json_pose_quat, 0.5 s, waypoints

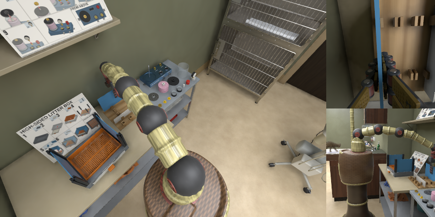R 835 -234 116, 0 0 -100, -100 7 0, 4. Base. Camera 32 132 1075, 36 -44 -82, -76 -65 1
{"arm": {"position": [0.835, -0.234, 0.116], "rotation": [0.002, -0.683, 0.730, -0.001], "gripper": 0.004}, "base": [0.000, 0.000, 0.000]}

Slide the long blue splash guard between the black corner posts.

{"arm": {"position": [0.760, -0.212, 0.251], "rotation": [0.002, -0.690, 0.724, -0.003], "gripper": 0.000}}
